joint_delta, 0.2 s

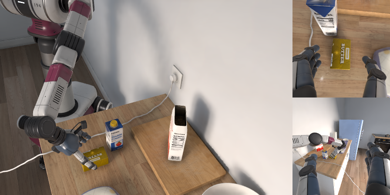R joints 137 43 47 138 -40 27 57, 439 20 1335, 44 89 -7, 89 -44 10, 126, tips 0 -75 145, 23 74 147, 0 74 147, -23 74 147. L joints 89 23 28 29 121 87 44, 567 518 969, -40 41 -82, 71 71 0, 113, tips 0 67 145, 23 -64 147, 0 -64 147, -23 -63 147. Torso joints 324. Camera 1122 906 1812, -72 -23 -65, -34 94 5

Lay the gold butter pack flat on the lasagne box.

L471499504478500488493484t500492500i500511500m500511500r500511500
